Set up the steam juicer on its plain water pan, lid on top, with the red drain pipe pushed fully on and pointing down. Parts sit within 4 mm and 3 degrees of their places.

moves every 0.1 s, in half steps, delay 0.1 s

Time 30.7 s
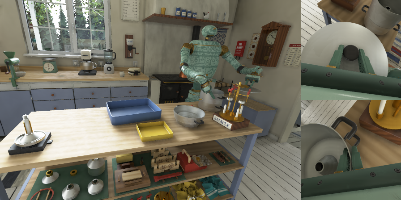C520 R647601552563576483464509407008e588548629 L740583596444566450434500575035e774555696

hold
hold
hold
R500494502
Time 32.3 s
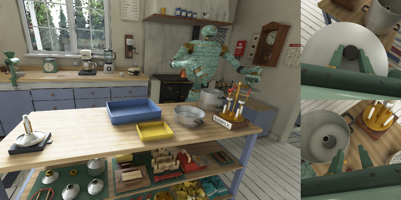C520 R624575559556579476485482403036e561541637 L740583596444566450434500575035e774555696

R450500517482482511500
R465504512486488508500
R482504507493494505500
hold
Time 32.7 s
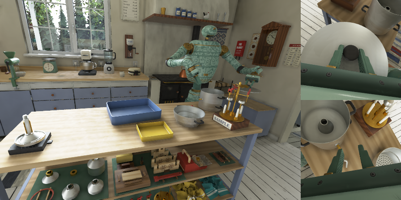C520 R613575562553579471499466406036e553540643 L740583596444566450434500575035e774555696

hold
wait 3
R498500500
hold
hold
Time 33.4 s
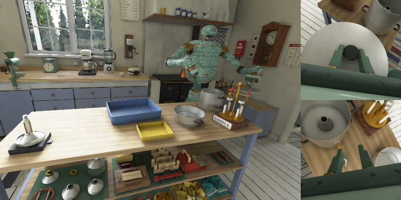C520 R612575562553580471500466406036e552540643 L740583596444566450434500575035e774555696

hold
B500499502
B498494506
B496486512
B495479519
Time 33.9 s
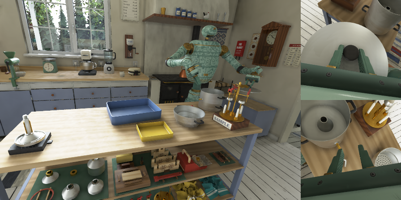C520 R613575562553580472501466406036e552540642 L740583597444566450433500574035e773555697

B493473526
B491467532
B491462536
B490458540
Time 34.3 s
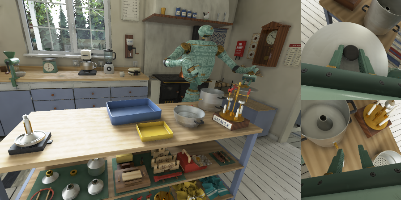C520 R612575559555580476508466406036e546540635 L737583603448566446428500569035e763555705

B489455543
B489453545
B489451545
B488452545
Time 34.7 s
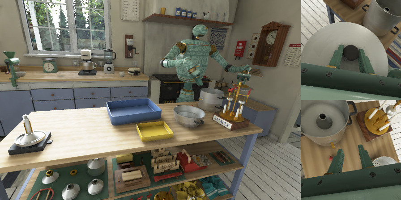C520 R613575553558580483520466408036e538540621 L731583613455566439420500559035e744555718

B489454543
B490457540
B490461537
B491466533
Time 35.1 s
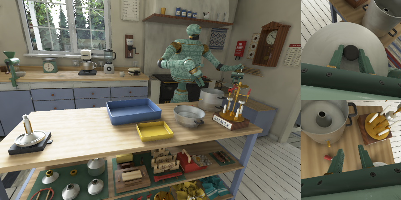C520 R613575549559580489530466411036e531540605 L724582622463566435413500550035e723555728

B493472527
B494478521
B496485514
B498492507
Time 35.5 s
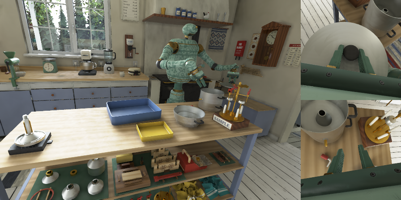C520 R615575545560580495538466414036e527540595 L718582628469566431409500542035e708555733

hold
hold
hold
hold
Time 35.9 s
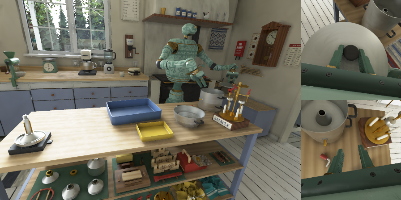C520 R615575544560580496540466415036e527540593 L717583629470566431408500540035e706555734

R499502502500498500500
R496514509500492503500
R493530517501482506500
R488548523501474508500
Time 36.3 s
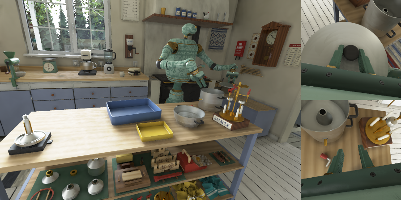C520 R615576545560580498542466416036e527540593 L717583629470566431408500540035e706555734

R484560528502468511500
R481566530503464510500
R478566531503464510500
R476566530505464511500
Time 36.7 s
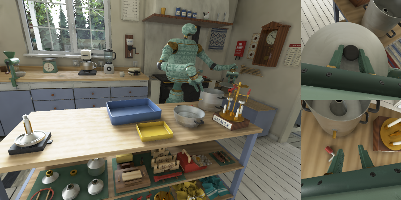C520 R612589551553584512562471428036e530543594 L717583629470566431408500540035e706555734

R478568531505464511500
R479566529503464510500
R480564528503464510500
R482562529503464510500
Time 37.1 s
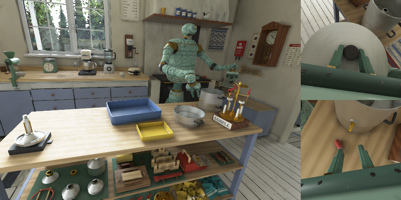C520 R607603557542587527581477446036e535547595 L717583629470566431408500540035e706555734

R483560527504466508500
R486548519503474507500
R491532513502482504500
R494516508502490504500
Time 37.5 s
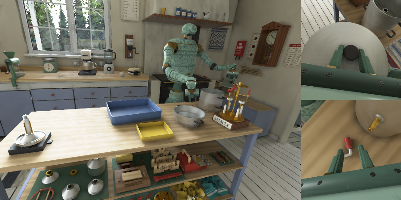C520 R604616562529588538593483467036e542550595 L717583629470566431408500540035e706555734

hold
hold
hold
hold
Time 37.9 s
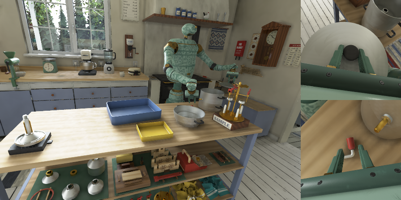C520 R603618563526588540595485471036e545550595 L717583629470566431408500540035e706555734

R504518508498500499500
R508538516
R512550521
R512550521
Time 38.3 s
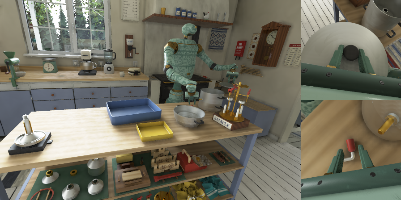C520 R604623565526588540595485471036e546552596 L717583629470566431408500540035e706555734

R510542517
R506528512
R504514508
hold
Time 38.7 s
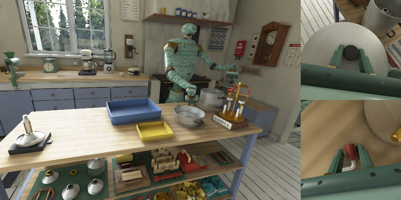C520 R606631568526588540595485471036e550555599 L717583629470566431408500540035e706555734

hold
R498498499500500500464
hold
R500500500
hold
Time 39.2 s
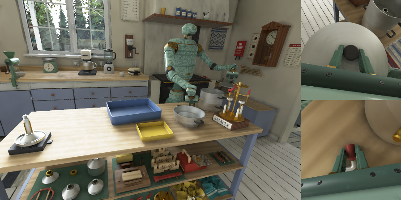C520 R606631568526588539595485471020e550556599 L717583629470566431408500540035e706555734

hold
hold
R500478503
R499458502498500499500
R496464502489504495500
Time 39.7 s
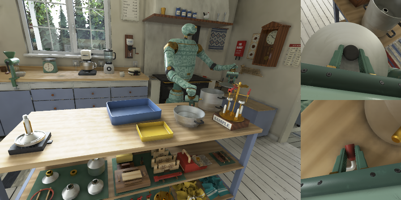C520 R607630568526588539595485471021e549555599 L717583629470566431408500540035e706555734

R495482504481508489500
R494496505476510482500
R494502505472512480500
R494504505472512480500
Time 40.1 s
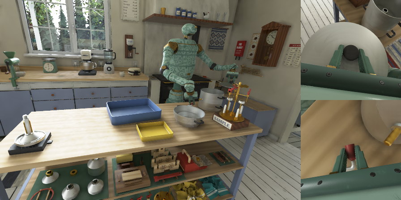C520 R606625569534590527592474470021e535556601 L717583629470566431408500540035e706555734

R495504506474512478500
R496502505473512476500
R498498503473512476500e450514545
R500492503475512477500
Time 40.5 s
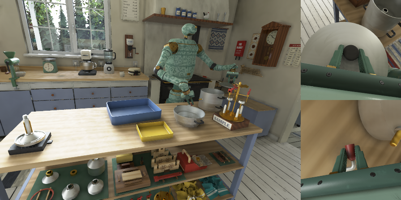C520 R605626570550586505583454469021e522557609 L717583629470566431408500540035e706555734

R503490502476514475500
R504488498476514475500
R505486496477514474500
R507484493479514475500
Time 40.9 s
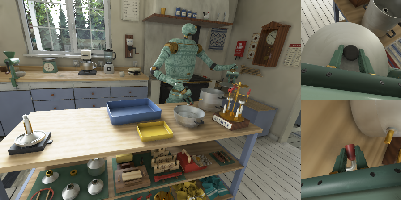C520 R605624570564575485570434471021e514560618 L717583629470566431408500540035e706555734

R510482493479514475500
R510482493480514473500
R509482491480514473500
R509482491480516473500
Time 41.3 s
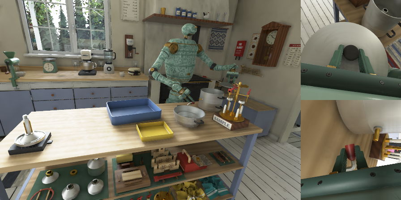C520 R607621569574560470555420475021e511564627 L717583629470566431408500540035e706555734

R507480490480516473500
R507480490480516473500
R507482490483516473500
R507482490481518472500
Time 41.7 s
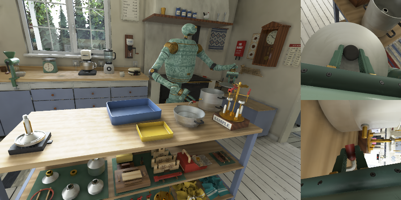C520 R609616566580537452533407484021e512567632 L717583629470566431408500540035e706555734

R507480490481518472500
R506480492483518473500
R506482492484518474500
R505486494488514479500
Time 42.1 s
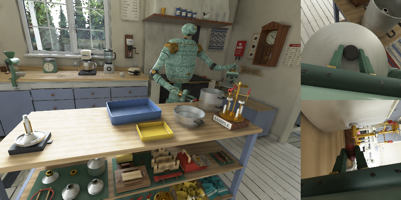C520 R611613564577513438511401493021e515569632 L717583629470566431408500540035e706555734

R504490495491510486500
hold
hold
R497498500
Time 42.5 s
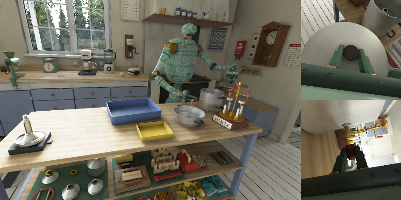C520 R612611563573500432500400500021e520572634 L717583629470566431408500540035e706555734

hold
R502498501
R510498503501500498500
R519498504
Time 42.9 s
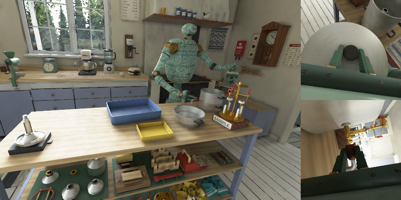C520 R612610563573500432500400500021e520572634 L717583629470566431408500540035e706555734

R518498506
R517498507
R519498508
R521500508
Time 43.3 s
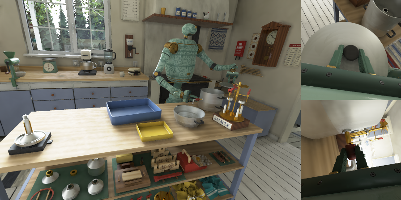C520 R616610564573500432499400499021e522573635 L717583629470566431408500540035e706555734

R524500508
R523500509
R517500507
R511500505
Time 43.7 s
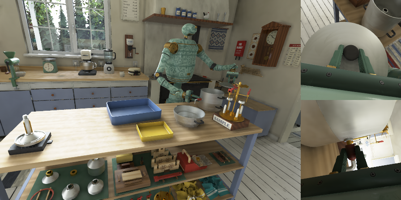C520 R621610566573500432499400499021e526575637 L717583629470566431408500540035e706555734

R506500502
hold
hold
R500500503500500500525
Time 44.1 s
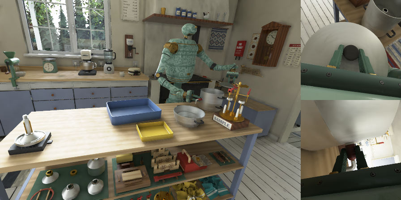C520 R622610566573500432499400499021e527576637 L717583629470566431408500540035e706555734

hold
hold
hold
R496498502
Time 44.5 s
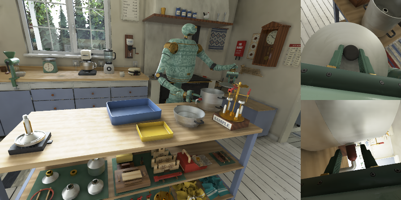C520 R622610567573500432499400499046e527576637 L717583629470566431408500540035e706555734

R481498516
R465496531
R452492539502502497500
R446488537506506492500
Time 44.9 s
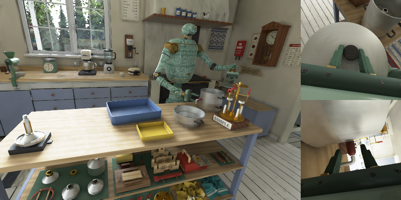C520 R617610571573500432499400499046e523575640 L717583629470566431408500540035e706555734

R449484520509512484500
R453478500514518478500
R459476488516520475500
R462476485517520473500
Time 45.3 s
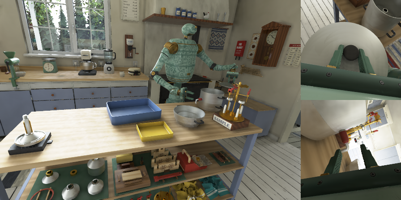C520 R606606574566498425486401490046e515573647 L717583629470566431408500540035e706555734

R462478477517520473500
R462478475518522476500
R466480473518522476500
R467482471519520474500e505504514
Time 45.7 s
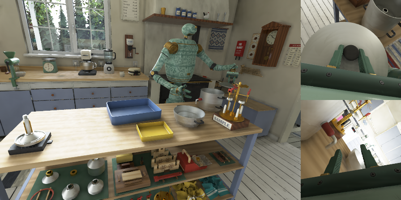C520 R599602569553498415466408481046e515573653 L717583629470566431408500540035e706555734

R466484468517520473500
R466486468516522475500
R467486467518522476500
R469486465518520476500
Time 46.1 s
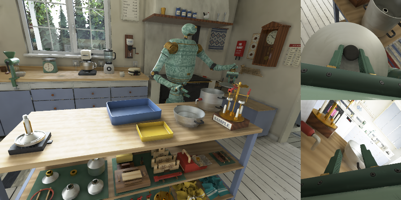C520 R591599562539501408446419476046e516575656 L717583629470566431408500540035e706555734

R469488465518520476500
R469490465519522474500
R470492463519522474500
R470492463518522476500
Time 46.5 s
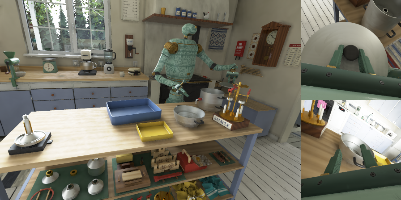C520 R585597554526508404428435475046e520576657 L717583629470566431408500540035e706555734

R470492463518522476500
R471494464518520476500
R473496463518520476500
R473498463518520476500
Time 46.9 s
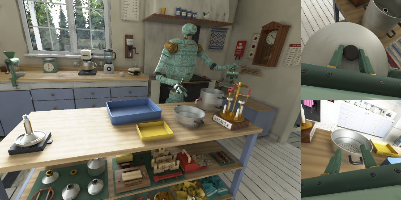C520 R579595546513518403414453479046e522577653 L717583629470566431408500540035e706555734

R473500463519522474500
R473502463519522474500
R471502464518520476500
R471502464518520476500
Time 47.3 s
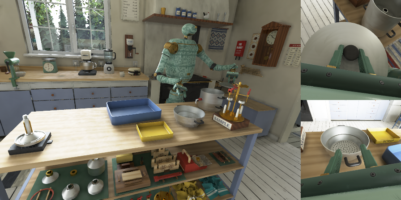C520 R574596538504528404405470487046e525577646 L717583629470566431408500540035e706555734

R474504464519520474500
R474506464519520474500
R473508466518522476500
R473508466518522476500
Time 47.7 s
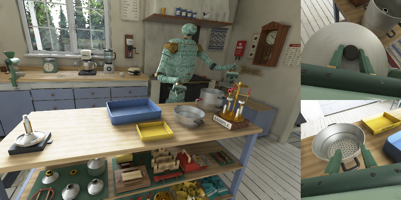C520 R568597529496543410400492501046e527577639 L717583629470566431408500540035e706555734

R475510467519520474500
R475512467519520474500
R473514468518520476500
R473514468518520476500
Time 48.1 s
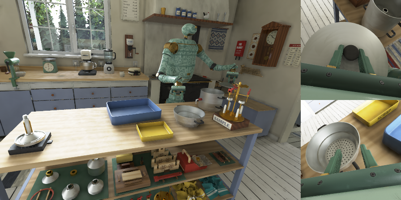C520 R562600522492556418402509516046e531575631 L717583629470566431408500540035e706555734

R475516470519520474500
R477516471518520476500
R481514479514516481500
R488510486509510487500
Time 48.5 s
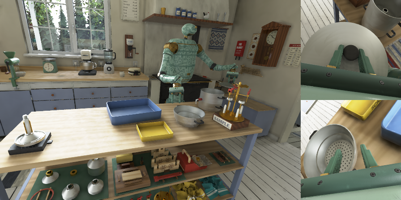C520 R557603515491568427408523532046e535573623 L717583629470566431408500540035e706555734

R493504493505506494500
R497500498
hold
hold
R497514490
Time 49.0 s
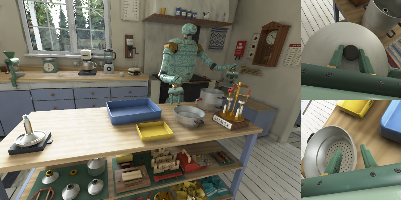C520 R556605513492571430411526537046e536571620 L717583629470566431408500540035e706555734

R494532478
R494544471
R497546470
R497546473
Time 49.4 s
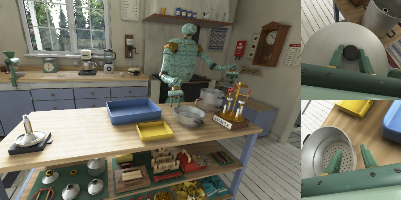C520 R555610509491571430411526537046e539570618 L717583629470566431408500540035e706555734

R498542476
R497534480
R498522486
R499510494
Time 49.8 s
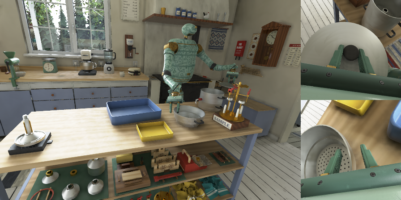C520 R554619504491571430411526537046e545568612 L717583629470566431408500540035e706555734

R500502500
hold
R499500502500500500460
R500500500500500500460
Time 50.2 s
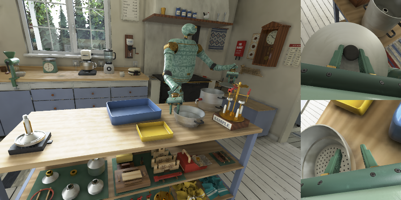C520 R554621503491570430411526537046e546567611 L717583629470566431408500540035e706555734

R500500500500500500465
hold
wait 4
R499478502
R499452502e495506511
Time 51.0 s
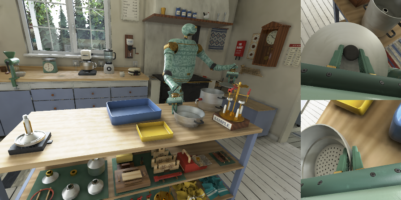C520 R554621503492570429411526536009e546567611 L717583629470566431408500540035e706555734

R501428508
R506416522497500498500
R513406534
R518402543496500495500
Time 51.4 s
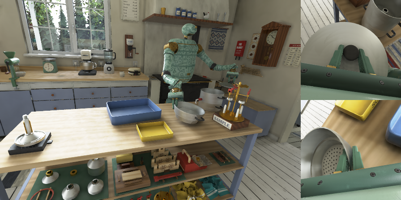C520 R555609505491571430410525536010e543569615 L717583629470566431408500540035e706555734

R527404552
R535410557496500495500e473504517
R540418561497500493500
R543422563
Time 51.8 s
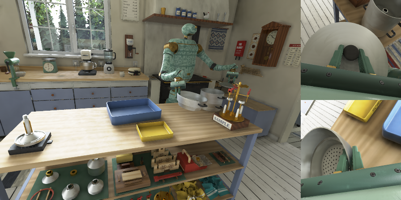C520 R560589516493570429411527536009e537571620 L717583629470566431408500540035e706555734

R551428566498500496500
R557434571496498495500
R562444572497498493500e497498498
R565452574e501494491
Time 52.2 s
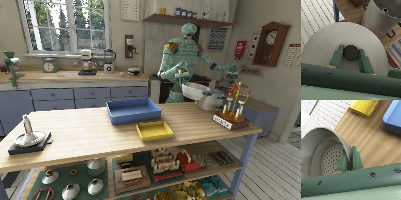C520 R570575531495569428411529535009e534571621 L717583629470566431408500540035e706555734

R569458575499500494500e511494488
R574466576497500493500e518496486
R576474575497500493500e526498484
R578482576499498494500e533500485
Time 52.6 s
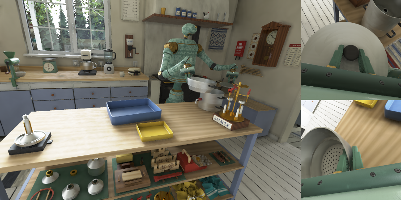C520 R585567547496569428412531535009e536570618 L717583629470566431408500540035e706554734

R581490576499498494500e543502489
R582500574497498493500e550506496
R584510571499498492500e567520524
R584520568e588540566
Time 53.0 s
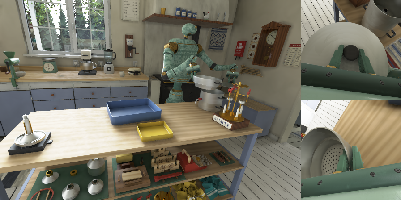C520 R601566563498568427412533534009e544570616 L717583629470566431408500540035e706555734

R582530564499498494500e590544594
R577536558499498494500e570532588
R560530543
R539522528499498494500
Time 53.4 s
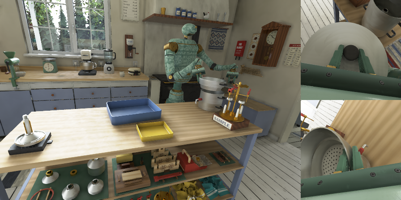C520 R619572576500569427413536534009e562578632 L717583629470566431408500540035e706555734

R519512514
hold
hold
hold
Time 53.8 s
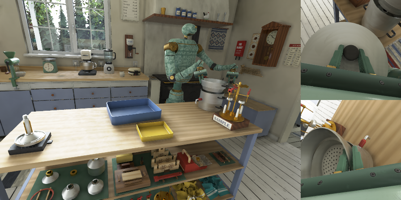C520 R624576580501569427413537533009e564578635 L717583629470566431408500540035e706555734

R499496502
R499498502498502496500
R499506502500506493500
R499518502503510492500
R499526502503508492500
